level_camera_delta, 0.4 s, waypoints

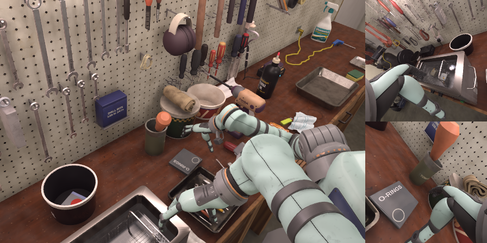R 152 788 796, 0 100 0, -84 0 54, 81, tips 13 -24 96, 18 102 96, 3 103 97. L 77 514 308, 0 100 0, 98 0 17, 81, tips 13 10 103, 18 -89 104, 3 -89 105. Camera 1837, 8 65 76, 99 -12 0

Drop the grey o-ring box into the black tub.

R495503494503473501500t500500499i500501499m500501499
